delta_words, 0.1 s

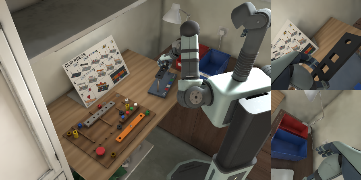R 672 774 1261, 0 100 0, -30 0 95, 81, tips 13 -10 103, 18 89 104, 3 90 105, -11 90 102. L 182 932 1203, 1 100 0, 90 -1 -44, 38, tips 13 -13 104, 19 -64 105, 5 -64 105, -8 -36 47. Base. Camera 1091, 0 69 73, 100 0 0

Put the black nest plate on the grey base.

R right 0 tipaway 0 L down 5 away 2 tipaway 0 close 15t500473492i499514497m500513496r500500500 B500500500
